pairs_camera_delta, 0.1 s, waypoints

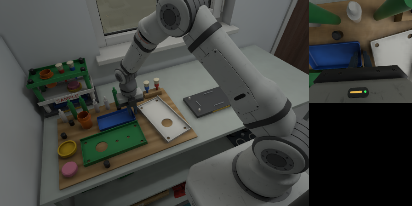R -105 44 898, 5 73 69, 93 -29 24, 16. Base. Camera 674, -5 -72 -69

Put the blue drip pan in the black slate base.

position x=+0 y=-1 z=+0 rotation rx=+0.2 ry=-0.2 rz=-0.2 grip=-16 | base forward=+0 left=+0 turn_left=+0.0
